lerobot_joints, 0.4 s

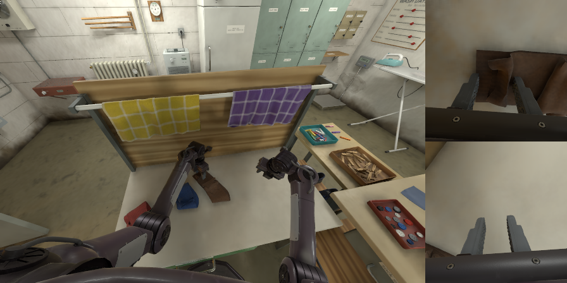R joints 15 -4 10 93 -58 -85 69, 563 -176 911, 35 13 -93, -30 -92 -24, 30. L joints 25 -4 -3 65 -18 -90 -15, 567 148 817, -2 -3 -100, -61 -79 3, 47. Torso joints 811. Base. Head 9 45. Camera 137 12 1524, 70 11 -71, 15 -99 0
{"right_j1.pos": 14.6, "right_j2.pos": -3.7, "right_j3.pos": 10.0, "right_j4.pos": 92.9, "right_j5.pos": -58.5, "right_j6.pos": -84.6, "right_j7.pos": 69.3, "right_grip.pos": 27, "left_j1.pos": 24.6, "left_j2.pos": -3.5, "left_j3.pos": -3.1, "left_j4.pos": 65.1, "left_j5.pos": -18.4, "left_j6.pos": -90.4, "left_j7.pos": -15.0, "left_grip.pos": 43, "t1.pos": 810.7, "forward.pos": 0.0, "left.pos": 0.0, "turn_left.pos": 0.0, "pan.pos": 8.5, "tilt.pos": 44.6}

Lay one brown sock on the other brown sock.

{"right_j1.pos": 14.8, "right_j2.pos": -3.6, "right_j3.pos": 9.8, "right_j4.pos": 92.5, "right_j5.pos": -58.3, "right_j6.pos": -84.5, "right_j7.pos": 69.3, "right_grip.pos": 27, "left_j1.pos": 24.9, "left_j2.pos": -3.3, "left_j3.pos": -3.4, "left_j4.pos": 63.7, "left_j5.pos": -18.2, "left_j6.pos": -89.3, "left_j7.pos": -15.0, "left_grip.pos": 43, "t1.pos": 810.5, "forward.pos": 0.0, "left.pos": -0.1, "turn_left.pos": 0.0, "pan.pos": 8.5, "tilt.pos": 44.6}
